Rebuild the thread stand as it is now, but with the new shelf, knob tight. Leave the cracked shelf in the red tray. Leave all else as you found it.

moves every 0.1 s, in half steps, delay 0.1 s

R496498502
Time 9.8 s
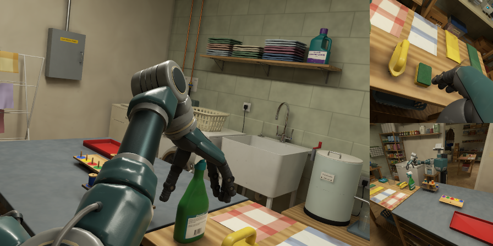C510 R512553393500600500589500545096t515488623i521606624m504606625r487607622l472604602e479550314

hold
Ri501500500r500489501l500498501
R498500500i502500500m501500500r500458494l502476507
Ri502500500m502500500r502437467l506446496
Rm502500500r503449447l507439468
Rr502477457l505461455
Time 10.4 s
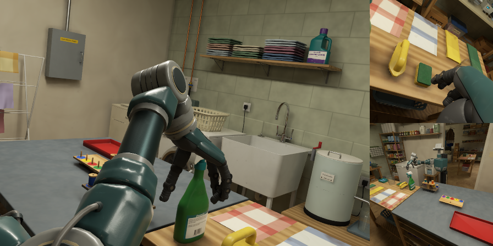C510 R512553393500600501589500545096t515488623i522605624m504606625r487577620l473589608e479550314

Rl501489465
Rl500500486
Rr500500498l501500496
R496490502r500500498l501500498
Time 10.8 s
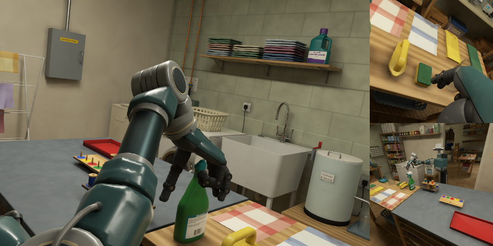C510 R512553393500600501589500545096t515488623i523606624m506606625r490539571l478538564e479550314

R496478502r500500498l501500498
R496466502r500500498
R496460500r500500498l500500499e502468500
R498462500
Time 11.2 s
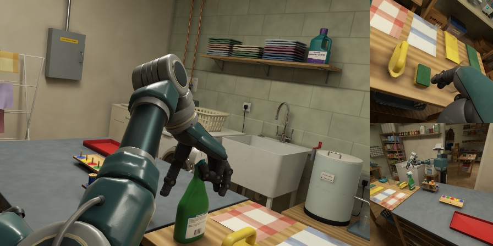C510 R512549393499600501589500545096t515488623i523606624m506606625r490539568l479538561e480548315

R498468500r500501499l500501499
R496480502r500501499
hold
hold
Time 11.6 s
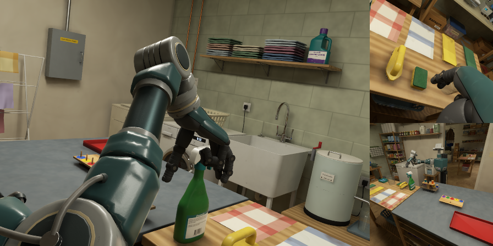C510 R512543393500600501589500545096t515488623i523606624m506606625r490540567l479539560e480544316

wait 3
R496498502
hold
R494498502
hold
hold
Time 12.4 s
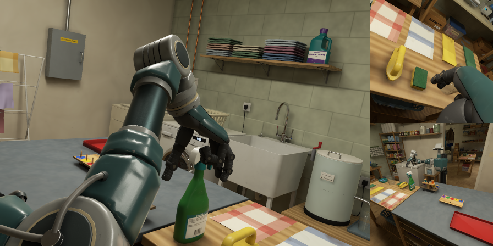C510 R511543393500600501589500545096t515488623i523606624m506606625r490540566l479539560e480543316

hold
R498498502
R498488502e498484496
R498470502e498468494
R496454500e498454494
R496450500e498450496
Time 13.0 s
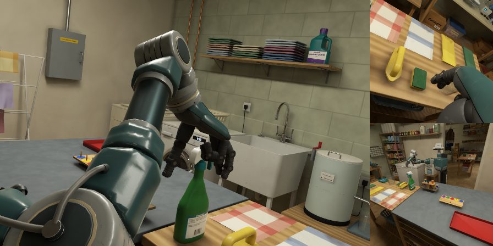C510 R512540394499600501589500545096t515488623i523606624m506606625r490540566l479539560e480540316

R496454500e498456496
R498464502e500468498
hold
R496494502
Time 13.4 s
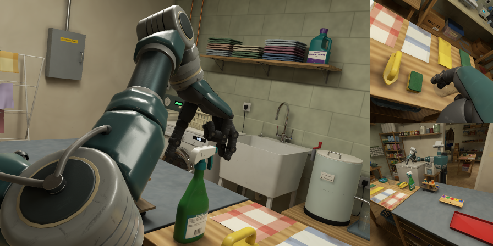C510 R511531393500600501589500545096t515488623i523606624m506606625r490540566l479539560e480531315

hold
hold
hold
B500501500
B499508504
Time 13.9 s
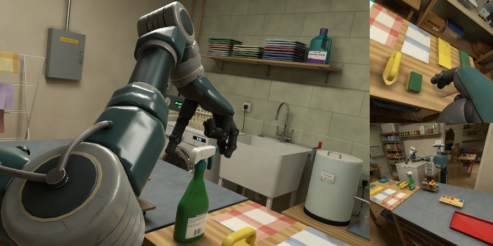C510 R511531394500600501589500545096t515488623i523606624m506606625r490540566l479539560e480531316

B497521512
B494538521
B492551528
B491560532
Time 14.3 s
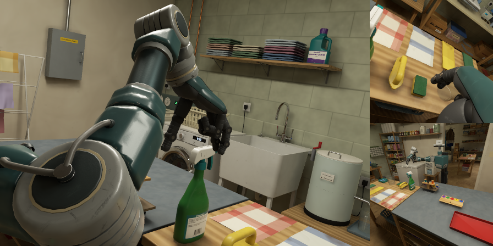C510 R507531402499600501588500547096t515488623i523606624m506606625r490540566l479539560e478531325

B491563534
B491560532
B492552528
B494540522
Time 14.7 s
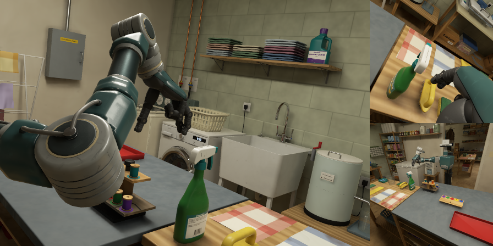C510 R491531433500600500584500555096t515488623i523606624m506606625r490540566l479539560e467531355

B496526515
B498512507
B500510505
B502520511
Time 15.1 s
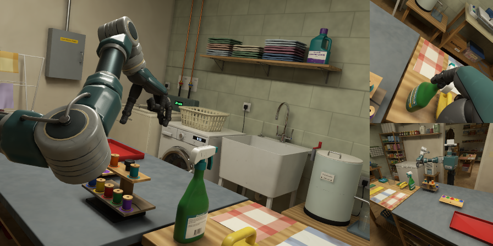C510 R478531453500600500580500559096t515488623i523606624m506606625r490540566l479539560e461531370

B503538520
B503553528
B504563532
B504565533
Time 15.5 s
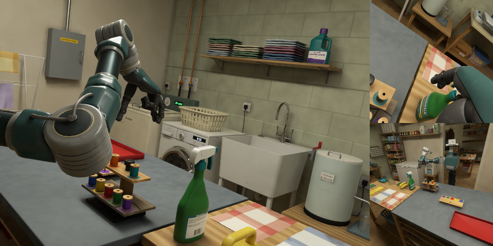C510 R471531469499600501578500563096t515488623i523606624m506606625r490540566l479539560e456530387

B503561530
B502551526
B502538520
B501522513
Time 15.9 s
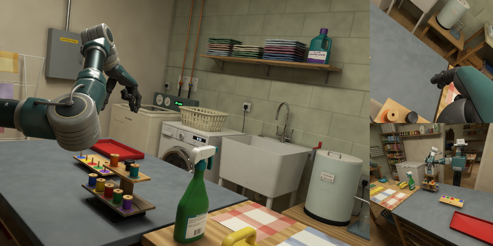C510 R451531501500600500572500569096t515488623i523606624m506606625r490540566l479539560e444531416

hold
hold
hold
hold
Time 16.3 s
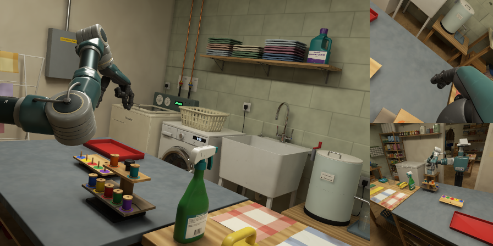C510 R445531509500600500570500571096t515488623i523606624m506606625r490540566l479539560e441531423

hold
hold
hold
hold
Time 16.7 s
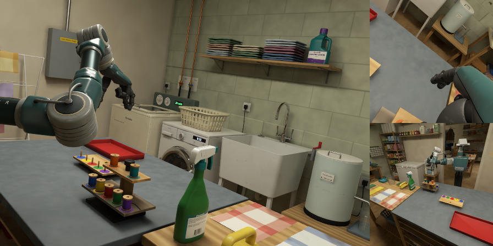C510 R446531508499600500570500571096t515488623i523606624m506606625r490540566l479539560e441531424

hold
hold
hold
hold
R494500504502500502500
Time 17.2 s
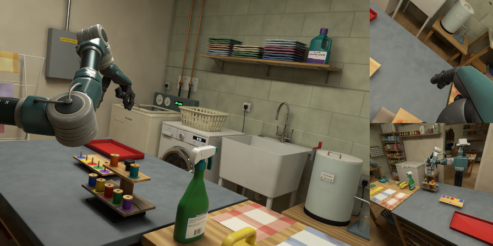C510 R446531508499600500570500571096t515488623i523606624m506606625r490540566l479539560e441531424

R490500506504502504500
R484500510506504508500e500502498
R478500514510504512500e500498492
R474500518512506516500
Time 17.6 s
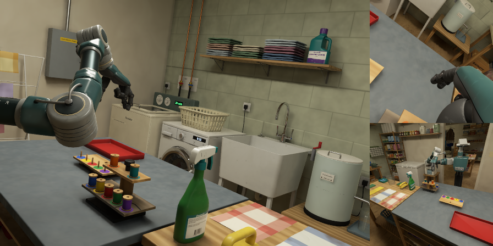C510 R444531509495600503571501570096t515488623i523606624m506606625r490540566l479539560e441531424

R470502520514508518500
R464502526516508522500
R460500528518510528500
R456500528518512534500
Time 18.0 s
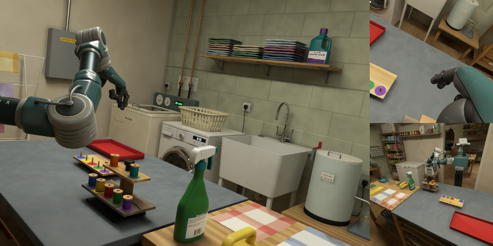C510 R438531514482597514575504566096t515488623i523606624m506606625r490540566l479539560e441532424

R450498528518514538500
R446496530518516542500
R442492532518518546500
R440490530516520552500
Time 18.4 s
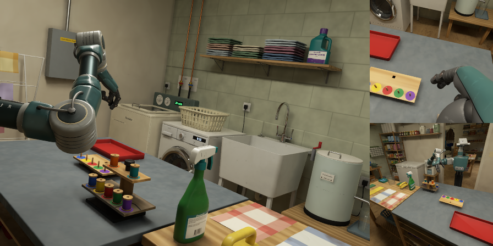C510 R429531520462588527578515561096t515488623i523606624m506606625r490540566l479539560e441536427

R438486528514522558500
R436484528512526566500e502450454
R436480526510528570500
R442474518506532576500
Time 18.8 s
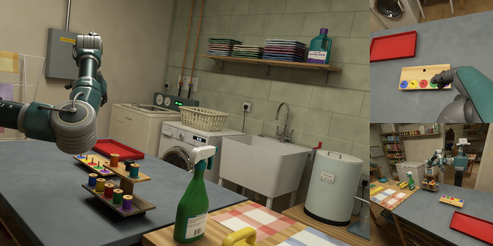C510 R414527528434560545574545550096t515488623i523606624m506606625r490540566l479539560e441536427

R442474522502532582500
R448472524496532586500
R452470520492534590500
R458468516488534594500
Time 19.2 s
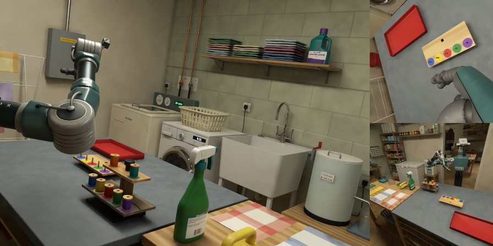C510 R404521532423523560552577538096t515488623i523606624m506606625r490540566l479539560e441535425

R466468516483534598500
R474468516477534602500
R480472516473534604500
R488476514469534606500
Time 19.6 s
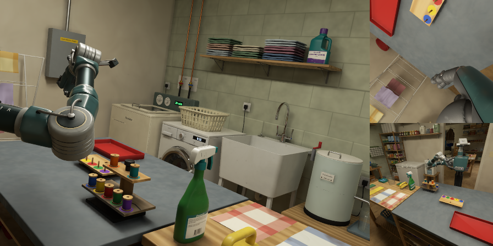C510 R398512536439482577497598520096t515488623i523606624m506606625r490540566l479539560e441539425

R496480512465532610500e500436450
R502484512463530612500
R512486510459532616500
R512496512457528616500
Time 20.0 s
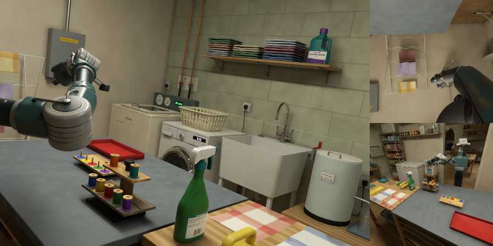C510 R400507540483472594425566506096t515488623i523606624m506606625r490540566l479539560e441532419

R516500512459524614500
R518502510459524614500
R520508508459522616500
R520510506461522614500
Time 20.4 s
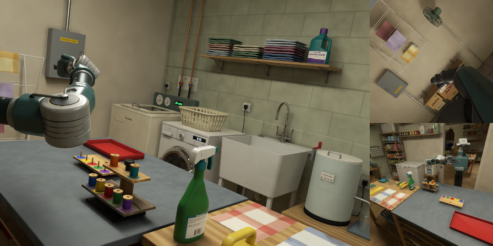C510 R404509542510496599401504510096t515488623i523606624m506606625r490540566l479539560e440530416

R522516506463522614500e490448474
R524516506465522612500
R532520506465524616500
R532522504469524614500
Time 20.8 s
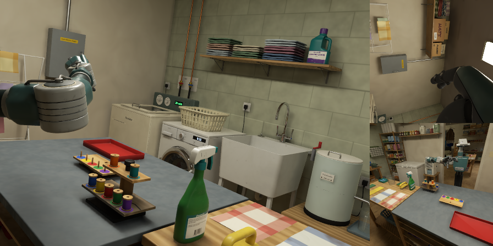C510 R410514543511537592435432535096t515488623i523606624m506606625r490540566l479539560e439522412

R530526502475522604500e498502490
R530528500477524600500
R530528498480526594500
R530532496480526590500e498502488
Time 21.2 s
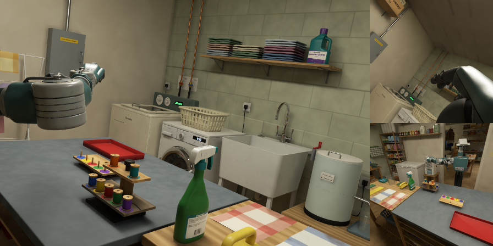C510 R417520543491555583501416555096t515488623i523606624m506606625r490540566l479539560e438521410

R532532496484526584500e498498488
R530530496486526578500e496490494
R528532494488526574500e498498490
R528532492490526568500e498500492
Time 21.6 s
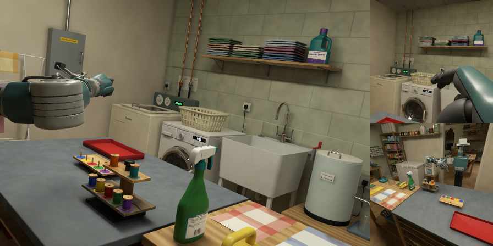C510 R423526542473553581555440558096t515488623i523606624m506606625r490540566l479539560e438521408

R526534490490526560500e498498492
R524532490492524554500e498498492
R520528490492524548500e498498494
R518526490494522542500e498496494
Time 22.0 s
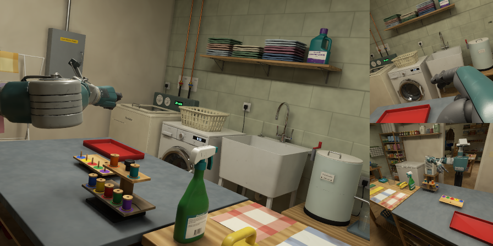C510 R428533540467544583584473548096t515488623i523606624m506606625r490540566l479539560e437521407

R514524490494518534500e498498494
R510522490496516528500e498498496
R506518492496512524500
R504512494498510518500
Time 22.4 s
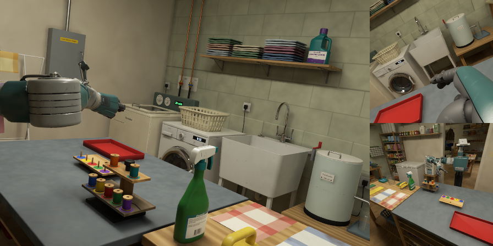C510 R432538538468539586593496537096t515488623i523606624m506606625r490540566l479539560e437520406

R502506496498506510500
R500504498498504504500
hold
R496500502500500500500
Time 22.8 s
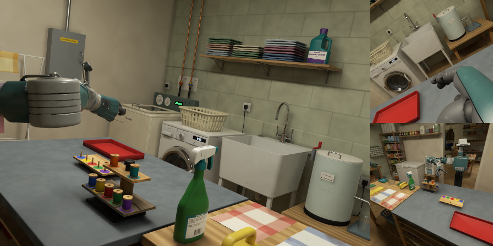C510 R433539538468538587594503533096t515488623i523606624m506606625r490540566l479539560e437520406

hold
R496498500
Rt500502501i500495501m500498500
R504502488492512496500t500507501i500489501m500492500
R512506478482524494500t500511501i500486501m500488500
R520510466470538494500t500513501i501488500m500488500
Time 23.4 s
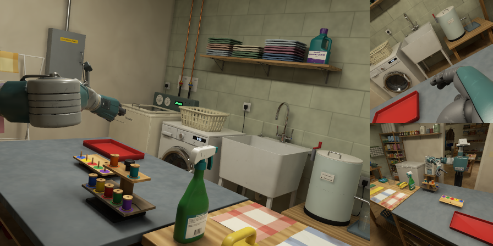C510 R434539537471540587595503531096t515491624i523600625m506603625r490540566l479539560e437520406

R526512458462546494500t500512500i501489500m500488500e498460524
R530514454458552496500t500512500i500489500m500488500e498450536
R532516456458552498500t500512500i500489500m500488500e498452546
R534518456458552502500t500511500i500495500m500490500e496454554
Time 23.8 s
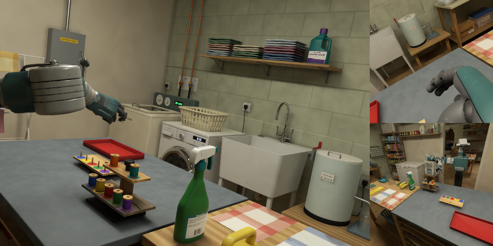C510 R440543529498560580600503501065t515506624i524584626m506587625r490540566l479539560e437513410

R536516456456552508500t500504500i500497500m500495500
R536514456458554512500t500503500m500497500
R536516458460554514500i500497500r500500499
R538518458460554518500t500510499i499493499m500494499r500500497l500500498
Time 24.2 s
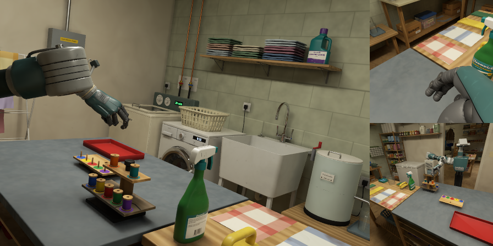C510 R448547519519581556594503465048t515515625i524578626m506578625r490540566l479539560e436504421

R538518458462552522500t500501500i500499500m500499500r500500499l500500499
R540518458466552524500i500502500r500500501l500500501e490478550
R540518456468552526500l500500501e486474548
R542516456470552530500e484472546
